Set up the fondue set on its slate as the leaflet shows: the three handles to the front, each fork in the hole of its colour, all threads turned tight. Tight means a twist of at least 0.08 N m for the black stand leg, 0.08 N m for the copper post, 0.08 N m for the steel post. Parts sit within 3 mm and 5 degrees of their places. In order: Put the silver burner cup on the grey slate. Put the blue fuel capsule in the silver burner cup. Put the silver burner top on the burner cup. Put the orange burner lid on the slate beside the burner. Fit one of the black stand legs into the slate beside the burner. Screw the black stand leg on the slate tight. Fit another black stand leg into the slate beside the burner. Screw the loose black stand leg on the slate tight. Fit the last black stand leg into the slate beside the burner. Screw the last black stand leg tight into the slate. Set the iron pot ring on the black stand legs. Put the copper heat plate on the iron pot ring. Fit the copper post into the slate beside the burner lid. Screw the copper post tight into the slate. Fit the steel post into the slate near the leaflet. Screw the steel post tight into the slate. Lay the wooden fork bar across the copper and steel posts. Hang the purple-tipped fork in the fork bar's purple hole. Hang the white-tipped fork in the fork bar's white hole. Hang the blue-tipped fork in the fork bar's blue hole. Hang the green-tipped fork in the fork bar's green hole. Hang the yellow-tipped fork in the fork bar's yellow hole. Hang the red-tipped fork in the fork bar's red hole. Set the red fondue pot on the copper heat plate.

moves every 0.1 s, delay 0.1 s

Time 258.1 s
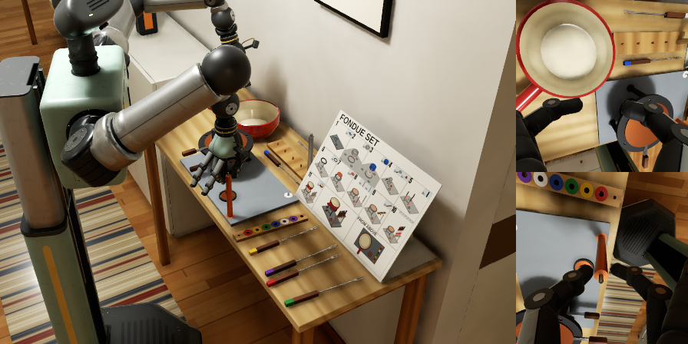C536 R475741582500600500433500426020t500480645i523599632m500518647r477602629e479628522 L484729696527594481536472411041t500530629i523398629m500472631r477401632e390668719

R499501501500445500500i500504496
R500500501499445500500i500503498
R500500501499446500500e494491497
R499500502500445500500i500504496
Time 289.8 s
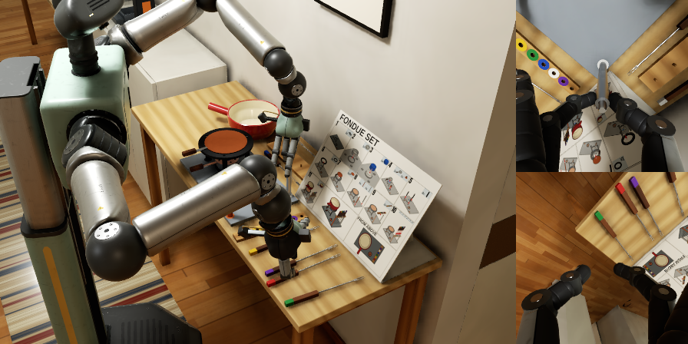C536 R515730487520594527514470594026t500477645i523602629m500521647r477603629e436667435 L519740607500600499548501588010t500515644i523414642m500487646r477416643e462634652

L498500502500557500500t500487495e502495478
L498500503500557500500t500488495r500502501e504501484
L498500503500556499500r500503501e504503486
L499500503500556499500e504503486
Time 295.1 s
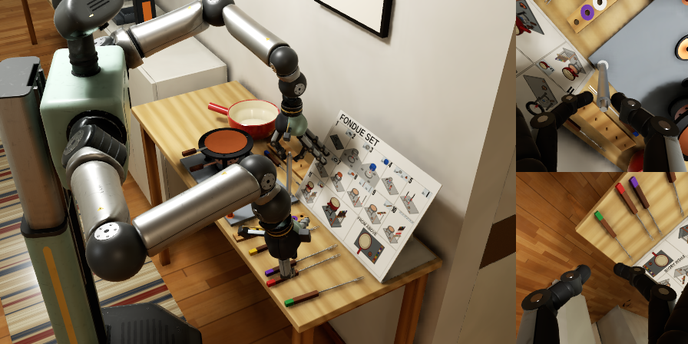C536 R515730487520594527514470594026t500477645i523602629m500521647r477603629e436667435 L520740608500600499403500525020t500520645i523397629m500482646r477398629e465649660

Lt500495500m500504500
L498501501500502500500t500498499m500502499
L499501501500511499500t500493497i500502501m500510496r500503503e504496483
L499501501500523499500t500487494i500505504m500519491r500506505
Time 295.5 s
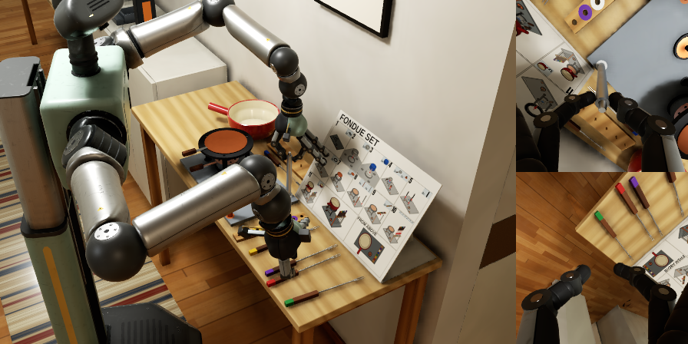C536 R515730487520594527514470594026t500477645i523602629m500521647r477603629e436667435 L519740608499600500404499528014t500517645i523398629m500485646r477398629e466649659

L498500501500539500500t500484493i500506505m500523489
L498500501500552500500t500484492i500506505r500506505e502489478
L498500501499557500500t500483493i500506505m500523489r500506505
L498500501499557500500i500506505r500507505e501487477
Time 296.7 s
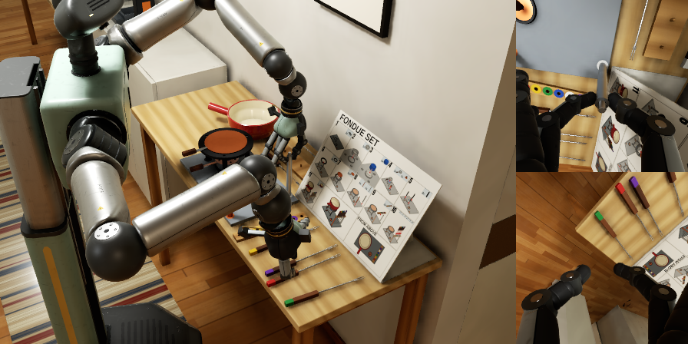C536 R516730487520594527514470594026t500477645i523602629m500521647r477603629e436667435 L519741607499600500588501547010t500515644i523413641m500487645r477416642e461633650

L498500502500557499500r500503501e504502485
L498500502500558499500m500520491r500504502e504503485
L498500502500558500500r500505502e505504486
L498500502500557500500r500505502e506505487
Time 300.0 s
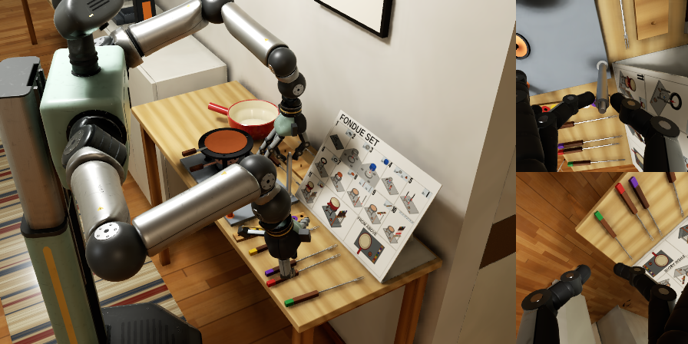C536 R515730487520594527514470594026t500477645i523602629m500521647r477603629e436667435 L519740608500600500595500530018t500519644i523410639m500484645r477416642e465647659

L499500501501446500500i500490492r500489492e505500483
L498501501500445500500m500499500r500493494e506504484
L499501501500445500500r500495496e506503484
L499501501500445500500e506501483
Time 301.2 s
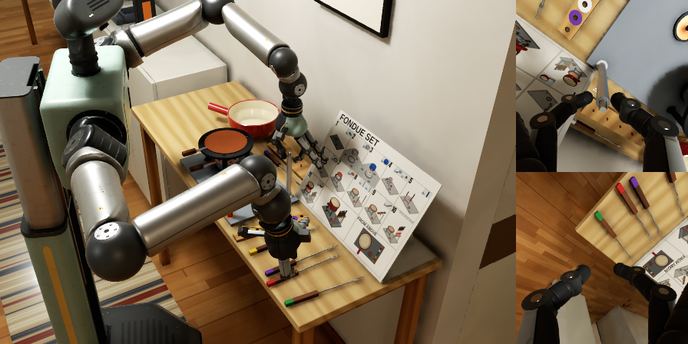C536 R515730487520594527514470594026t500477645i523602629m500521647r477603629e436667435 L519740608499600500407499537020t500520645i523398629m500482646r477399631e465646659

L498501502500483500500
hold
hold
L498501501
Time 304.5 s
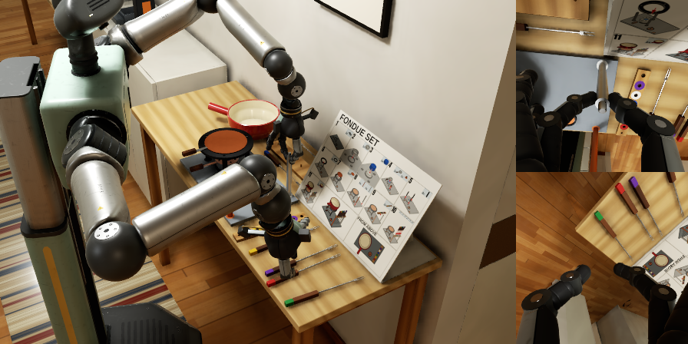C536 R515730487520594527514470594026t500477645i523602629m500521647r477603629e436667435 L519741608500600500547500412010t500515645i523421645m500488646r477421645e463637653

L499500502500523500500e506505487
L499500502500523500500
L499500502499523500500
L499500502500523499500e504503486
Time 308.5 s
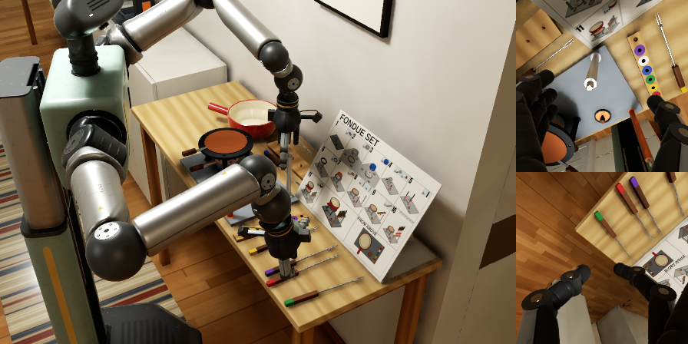C536 R515730487520594527514470594026t500477645i523602629m500521647r477603629e436667435 L516734603499600500490500400105t500563645i523439647m500440647r477439647e461633653

L486511487500479500500t500494500i500511500m500511500r500511500
L486511486500478500500t500494500i500511500m500511500r500511500
L486511486500478500500t500493500i500511500m500511500r500511500
L486512485500479500500t500492500i500512500m500511500r500511500
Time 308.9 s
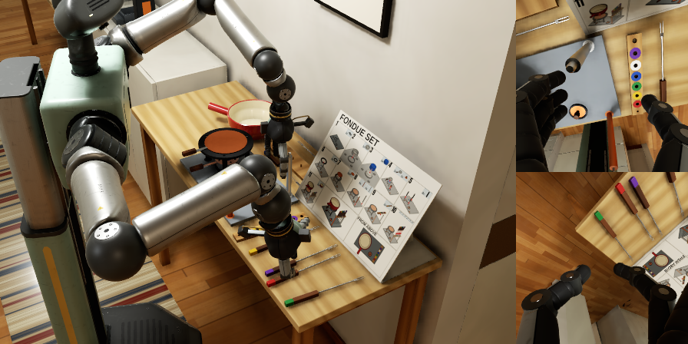C536 R515730487520594527514470594026t500477645i523602629m500521647r477603629e436667435 L511738597499600500522501402086t500556646i523452647m500453647r477451647e463637653

L486513485500484500500t500491500i500512500m500511500r500511500
L486514483500490500500t500491500i500512500m500512500r500511500
L487516483t500490500i500510500m500510500r500512500
L488516483t500490500i500505500m500505500r500505500
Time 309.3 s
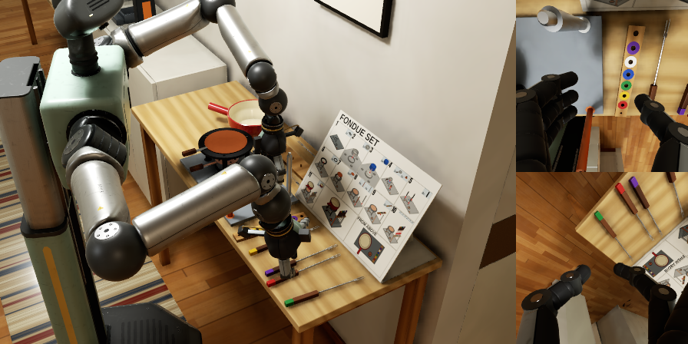C536 R515730487520594527514470594026t500477645i523602629m500521647r477603629e436667435 L505744589499600501542501409064t500548646i523466647m500466647r477464647e466642650

L490517483t500490500i500504500m500504500r500505500
L492518483t500490500
L496520484t500490499
L500521486t500495498i500504499m500504499r500505499
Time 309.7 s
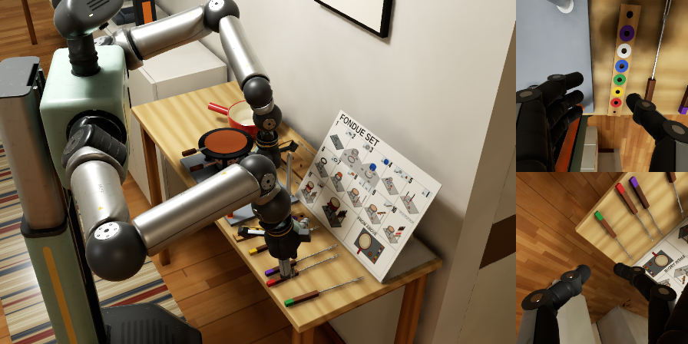C536 R515730487520594527514470594026t500477645i523602629m500521647r477603629e436667435 L502752581499600501541501409049t500537646i523470647m500471647r477470647e469647645

L503521488t500498500i500501500m500500499r500501500
L504519490t500497500
L504517492i500499500r500499500
L503515494
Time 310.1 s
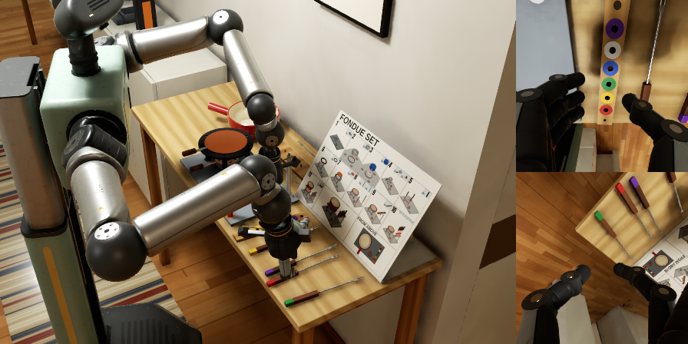C536 R516730487520594527514470594026t500477645i523602629m500521647r477603629e436667435 L504759576499600501541501409044t500533645i523472647m500472646r477472647e472653638

L501513496
L500512498
L500511500
L499509501
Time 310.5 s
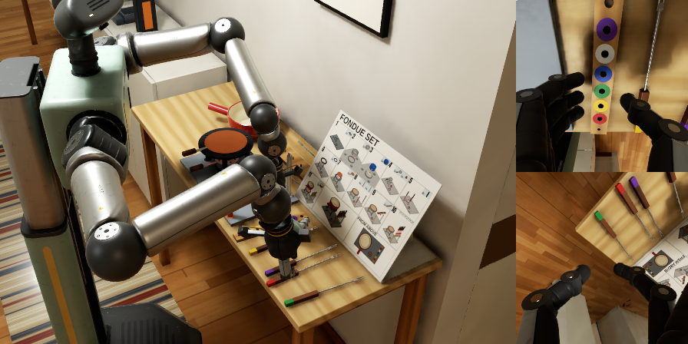C536 R515730487520594527514470594026t500477645i523602629m500521647r477603629e436667435 L505765574499600501541501409042t500531645i523471646m500471646r477471647e473658634

L498505502
hold
hold
hold
L499510502500499499500
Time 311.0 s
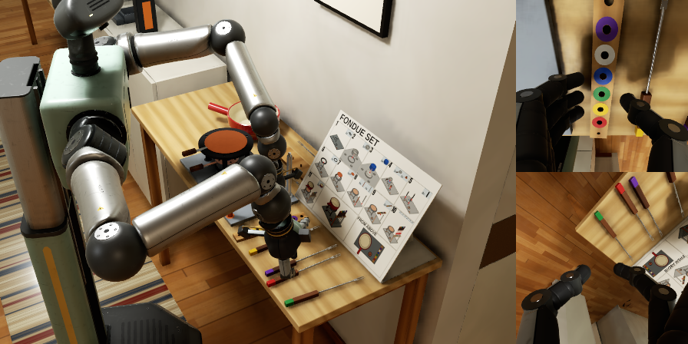C536 R515730487520594527514470594026t500477645i523602629m500521647r477603629e436667435 L505767573499600500541501409042t500531645i523471646m500471646r477471647e473659634

L499520502499498499500
L498522502
L499517502
L498510501
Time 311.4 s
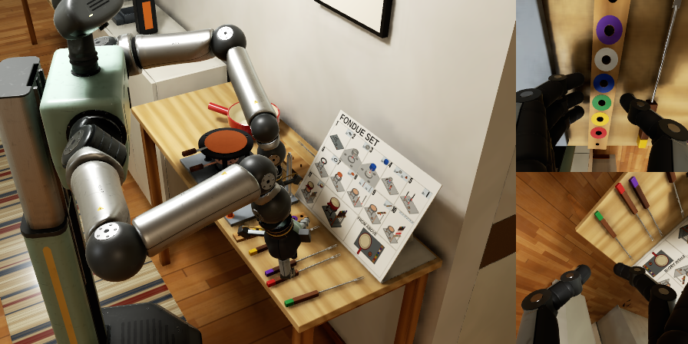C536 R516730487520594527514470594026t500477645i523602629m500521647r477603629e436667435 L506773574500600500543500410042t500531645i523471646m500471646r477471647e474663634

hold
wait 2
Lt500496500i500503500m500503500r500503500
Lt500493500i500506500m500506500r500507500
Lt500490500i500510500m500509500r500510500
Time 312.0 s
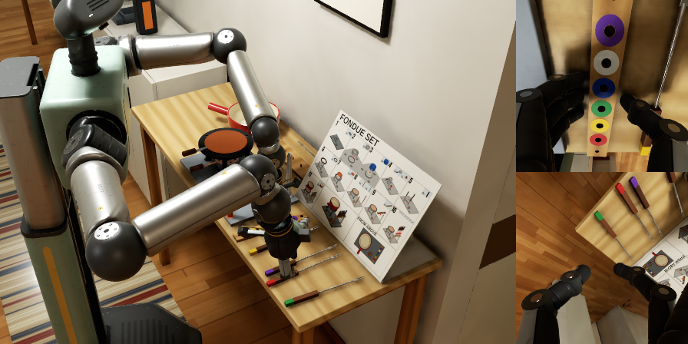C536 R515730487520594527514470594026t500477645i523602629m500521647r477603629e436667435 L506776574500600500543500410042t500530645i523472646m500471646r477471646e474665633

Lt500495500i500504500m500504500r500505500
L498502502t500495500i500504500m500504500r500505500
Lt500498499i500501500m500499500r500501500
Lt500494499i500502500m500502500r500502500
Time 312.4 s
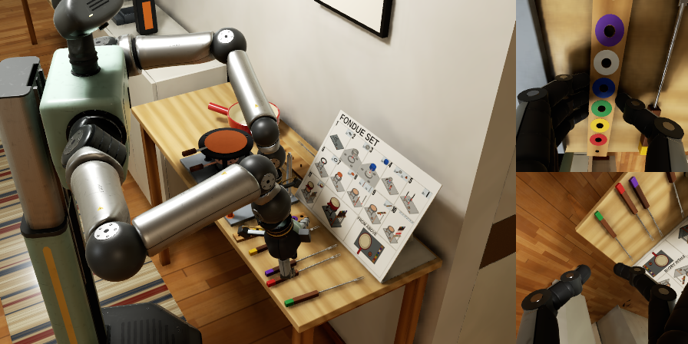C536 R515730487520594527514470594026t500477645i523602629m500521647r477603629e436667435 L506776573500600499543499410030t500525645i523478646m500477646r477477647e474665633

Lt500490497i500504499m500503499r500504499
Lt500489497i500505499m500505499r500505499
hold
L498499502t500490497r500506499
L498495502i500505499
L498487502
L498480502
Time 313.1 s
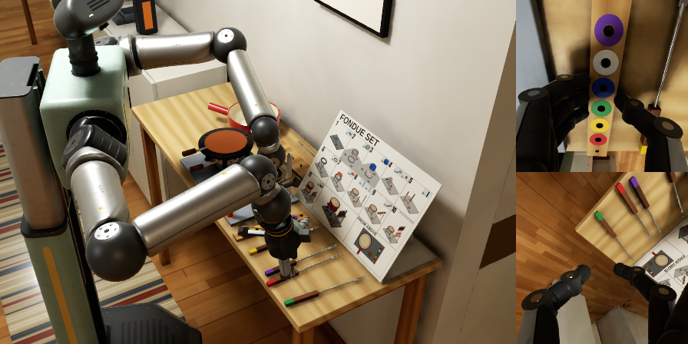C536 R516730487520594527514470594026t500477645i523602629m500521647r477603629e436667435 L506775574500600499543500410028t500523645i523478647m500478646r477478647e474664633

L498470504500499500500e496479491
L497458507e494472496
L496448510500498500500
L495443511500497500500
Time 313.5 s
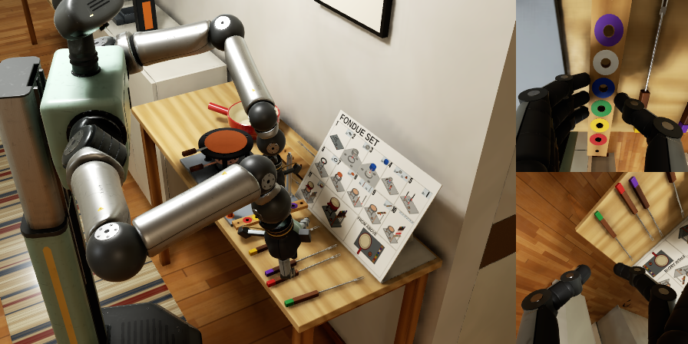C536 R515730487520594527514470594026t500477645i523602629m500521647r477603629e436667435 L505762575500600499544499410028t500523645i523478647m500478646r477478647e472655637

L494443514500496500500
L492444518500497501500
L490452525500497501500
L486466536500497500500
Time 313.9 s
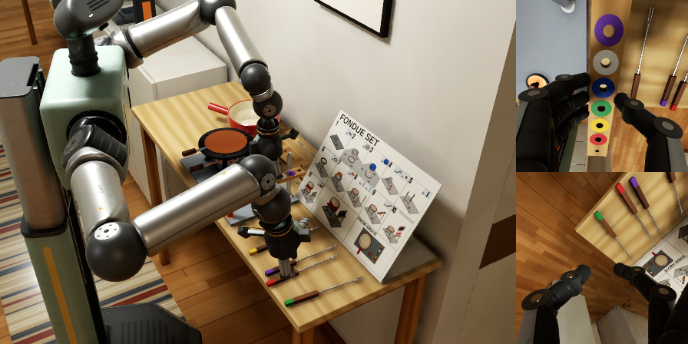C536 R515730487520594527514470594026t500477645i523602629m500521647r477603629e436667435 L503740579501600499548499412028t500523645i523478647m500478646r477478647e466640646

L485485538
L488501529
L493508517
L497506507
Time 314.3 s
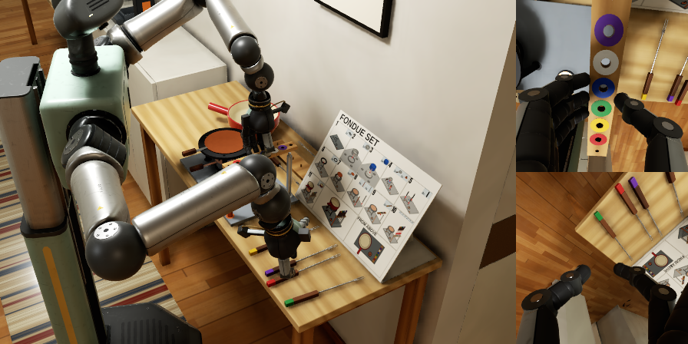C536 R515730487520594527514470594026t500477645i523602629m500521647r477603629e436667435 L497728594501600499550499414028t500523645i523478647m500478646r477478647e459635660

hold
hold
hold
hold
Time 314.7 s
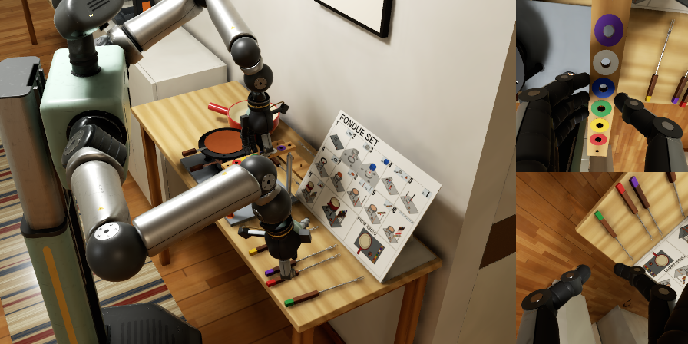C536 R516730487520594527514470594026t500477645i523602629m500521647r477603629e436667435 L497729595501600499550499414028t500523645i523478647m500478646r477478647e459635661

hold
L499503501
L499506501501500501500
L499507502
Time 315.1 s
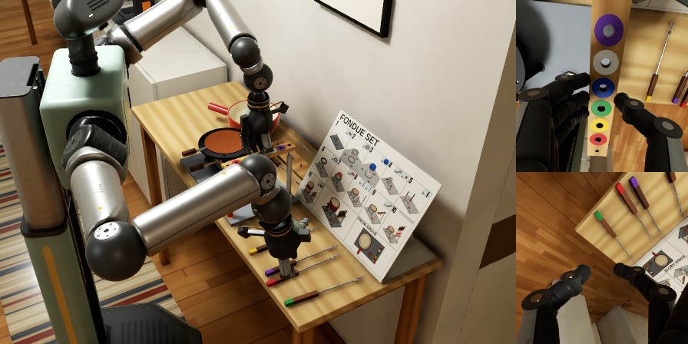C536 R515730487520594527514470594026t500477645i523602629m500521647r477603629e436667435 L497729596501600499550499414028t500523645i523478647m500478646r477478647e459636661

L499506502
L499506501
L499506501
L498506501
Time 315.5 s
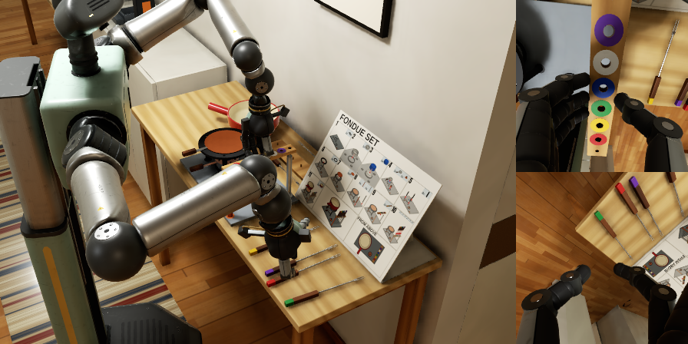C536 R516730487520594527514470594026t500477645i523602629m500521647r477603629e436667435 L497732596500600500550500414028t500523645i523478647m500478646r477478647e460637660

L498506501
L499507502
L499507502e506501484
L498506501
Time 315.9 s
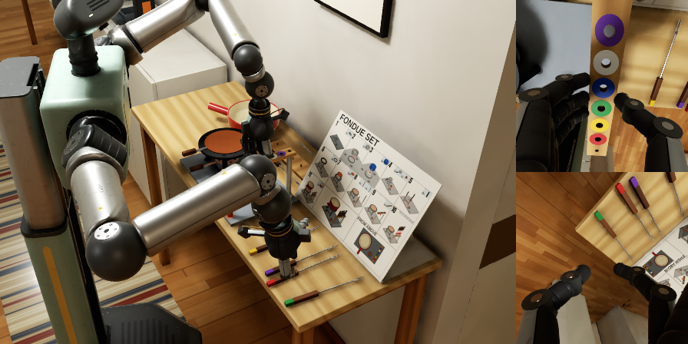C536 R515730487520594527514470594026t500477645i523602629m500521647r477603629e436667435 L497735596500600500550500414028t500523645i523478647m500478646r477478647e461638660

L498506501
hold
R498500501 L498500501
hold
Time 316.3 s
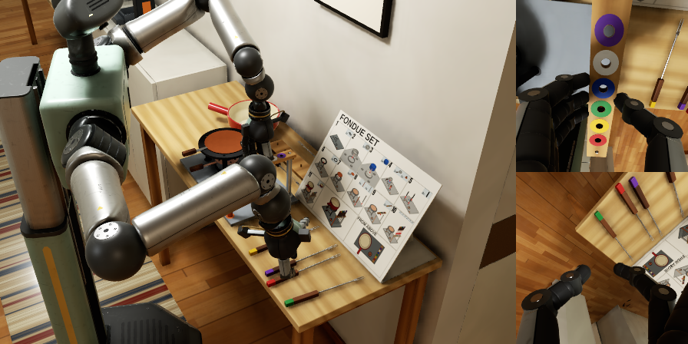C536 R515730487520594527514470594026t500477645i523602629m500521647r477603629e436667435 L497736596500600500550500414028t500523645i523478647m500478646r477478647e461638659

R499500501
hold
hold
hold
R497508513499498499500t500502500m500497500 L499500502t500494498i500504499m500503499r500504498
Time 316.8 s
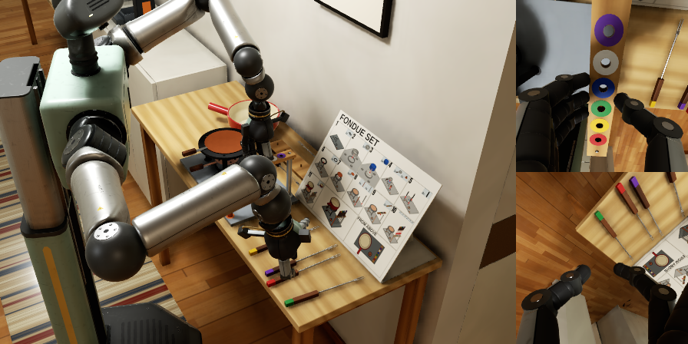C536 R515730487520594527514470594026t500477645i523602629m500521647r477603629e436667435 L497736595500600500550500414028t500523645i523478647m500478646r477478647e461638659

R496517524498495498500t500505500m500495500 Lt500499500i500501500m500501500r500501500
R495526534496488495500m500495500 Lt500501500i500499500m500499500r500499500
R495531541493482492500t500505500m500495500
R494533544492479491500t500503499m500495498 Lt500501500i500499500m500499500r500499500
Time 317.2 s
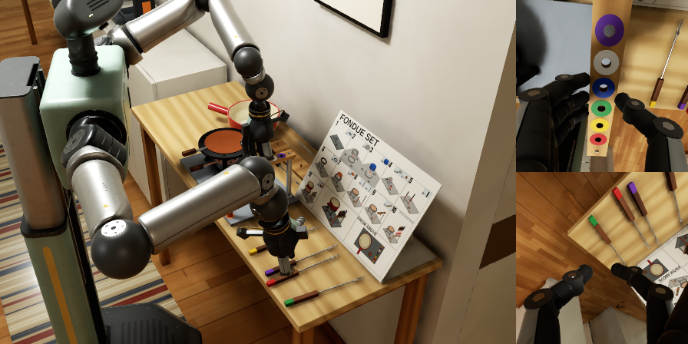C536 R515737495521594526504473596019t500481645i523602629m500518647r477603629e439666436 L497736596500600500550500414030t500525645i523478647m500477647r477477647e461638660

R494534545492478491500t500509497i500496504m500486495r500497502 L498499502i500498500m500498500r500499500
R494535546491477492500t500501500i500500499m500499500r500499500 L498494502t500504500i500496500m500496500r500496500
R494534546491477492500t500505499i500498502m500493498r500499501 L499489502t500506500i500494500m500494500r500494500
R494531543493482493500t500498502i500502498m500506503r500502498 L498486507m500496500
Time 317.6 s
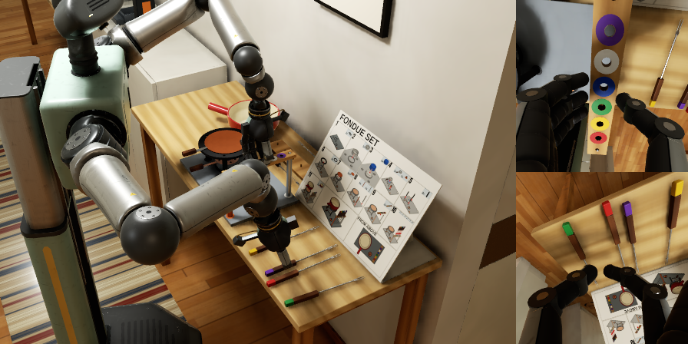C536 R513750512525594522474484595006t500486644i523601631m500509644r477601631e452664443 L497735596500600500550500414032t500526645i523476647m500476647r477476647e461638660

R495528535495488495500t500498501 L496486516t500503500
R496525524498493497500 L494487533499500499500
R498520512i500503497r500502498 L492490549498500498500
R498511505500500500500r500502498 L490492559497500496500
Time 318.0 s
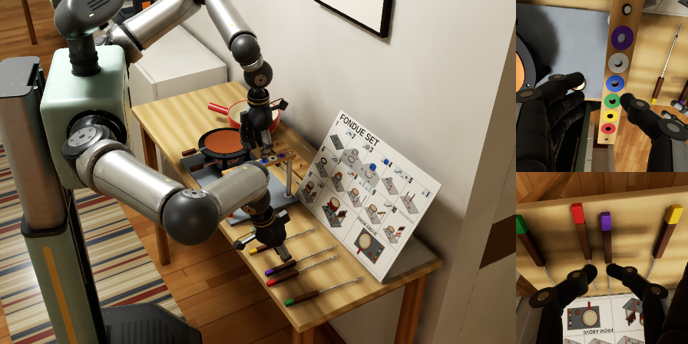C536 R511764528528594520450497587011t500485645i523600632m500513647r477599632e466665454 L496728603500600500550500414042t500531645i523471647m500472647r477471647e456634667

R498503502i500504496 L490492563496500495500e468500544
L490494564496500494500e464503543
L489496564496500494500e462509541
Ri500504496r500503498 L490499564496500494500e461514538
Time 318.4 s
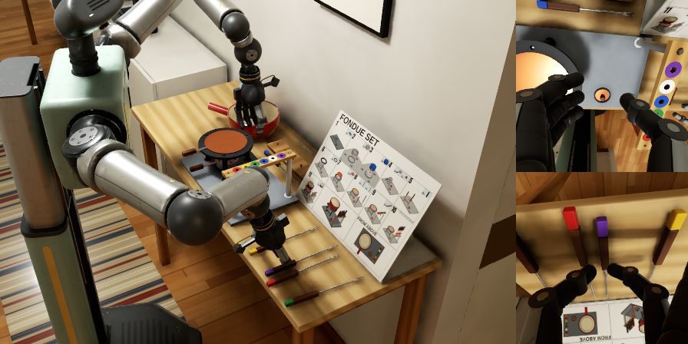C536 R510767530528594520450497587012t500484645i523600631m500514647r477598634e467666454 L492725628507600494550491414042t500531645i523471647m500471647r477471647e439636691

Ri500504496e494507494 L490501563497500494500e460517533
Rr500504496 L489502564497500494500e458521530
Rr500504497 L489503563496500494500e459524525
L490504564496499494500e461525520
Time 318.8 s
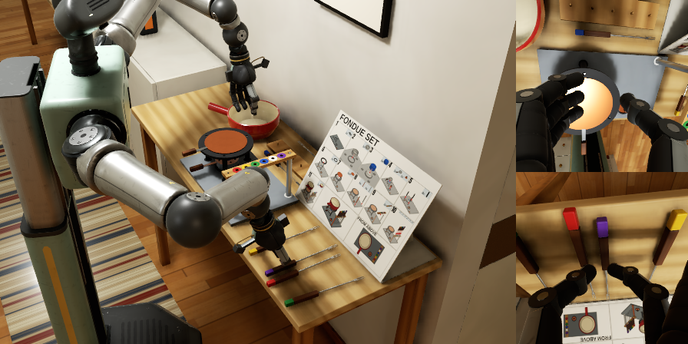C536 R510767529528594520450496587012t500484645i523600632m500514647r477599632e467667454 L489725652516598489548482414042t500531645i523471647m500471647r477470647e415646710

L490507563496499494500
L490508561497500495500
L490508557498500496500
L492507545
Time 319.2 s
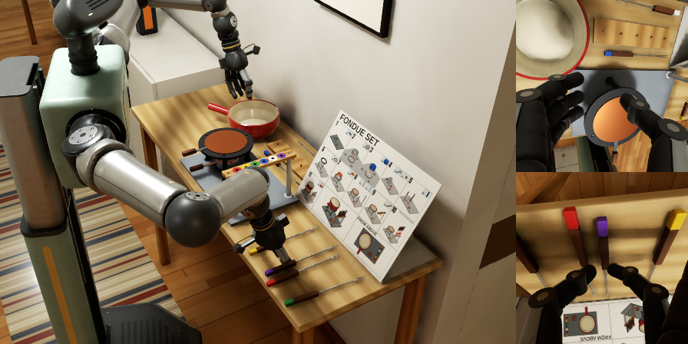C536 R510767529528594520450497587012t500484645i523600632m500514647r477602629e467667454 L485727678524595482547472416042t500531645i523471647m500471647r477470647e394661718

L494506532
L497503517
hold
hold
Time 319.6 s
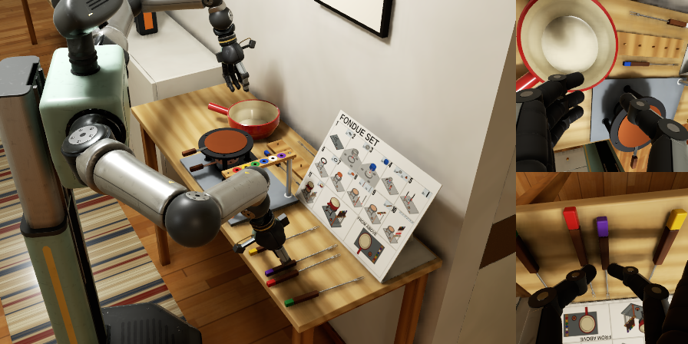C536 R511767529528594520450497587012t500484645i523600632m500514647r477602629e467667454 L482729695527594480546469417042t500531645i523471647m500471647r477470647e388667719

L499501501
R498502502
R499511505500499500500
R499520508
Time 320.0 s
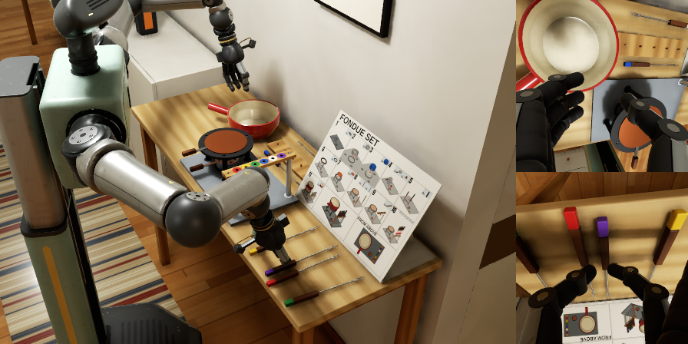C536 R510767529528594520450497587012t500484645i523600632m500514647r477602629e467667454 L482729696527594481546470417042t500531645i523471647m500471647r477470647e388667719

R499522506500499500500
R499519503
R498511501
hold
